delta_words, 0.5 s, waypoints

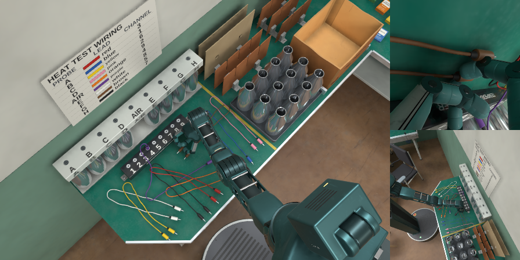R -41 1504 552, -42 84 -35, -53 -54 -65, 24, tips 0 30 106, 13 8 139, -13 8 140. Base. Camera 1505, 1 92 39, 100 -1 0

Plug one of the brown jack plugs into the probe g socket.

R right 1 up 10 near 1 tipaway 0 close 4t500499498i498499499m502499499 B500500500
